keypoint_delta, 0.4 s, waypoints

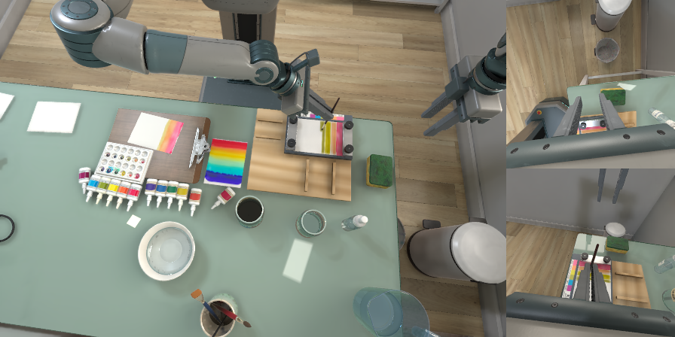R 198 635 371, 71 70 -6, -11 2 -99, 5. L 439 592 318, 0 100 0, -8 0 -100, 40. Base. Camera 770, -1 95 32, 100 1 0

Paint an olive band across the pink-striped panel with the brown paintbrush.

R496503456496503490497502499 L500500499 B500500500
